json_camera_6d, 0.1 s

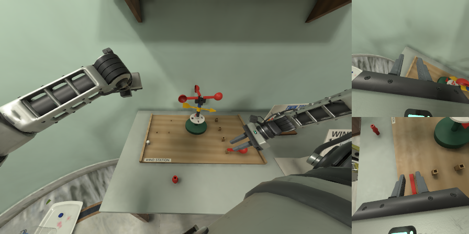R 274 132 548, -67 54 51, 1 -68 73, 28. L -193 -116 486, -21 -3 98, 96 -19 20, 35. Base. Head -26 43. Camera 547, 0 -73 -68
{"right": {"position": [0.274, 0.132, 0.548], "rotation": [-0.742, -0.495, -0.451, 0.007, -0.679, 0.734], "gripper": 0.028}, "left": {"position": [-0.193, -0.116, 0.486], "rotation": [-0.178, -0.982, -0.065, 0.962, -0.187, 0.197], "gripper": 0.035}, "base": [0.000, 0.000, 0.000], "head": [-0.450, 0.750]}

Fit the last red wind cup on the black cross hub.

{"right": {"position": [0.274, 0.137, 0.553], "rotation": [-0.742, -0.495, -0.451, 0.007, -0.679, 0.734], "gripper": 0.028}, "left": {"position": [-0.193, -0.116, 0.486], "rotation": [-0.177, -0.982, -0.065, 0.962, -0.187, 0.197], "gripper": 0.035}, "base": [0.000, 0.000, 0.000], "head": [-0.450, 0.750]}
